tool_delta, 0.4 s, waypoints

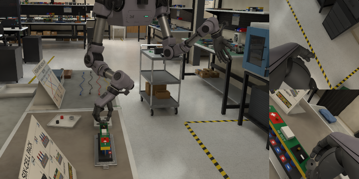R -145 561 1345, 0 100 1, -86 0 -51, 29, tips 15 25 125, 22 69 126, 5 69 126, -12 42 56, -28 39 52. L 590 284 1731, 53 59 -61, -13 -66 -74, 96, tips 15 12 123, 26 -105 124, 5 -106 125, -16 -106 122, -40 -102 103. Base. Camera 672, 1 29 96, 100 -2 0

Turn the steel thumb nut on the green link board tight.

R499500500500501395508t500497500i501504500m500504499r500497510l500498507 L500500500500500500500t500500500
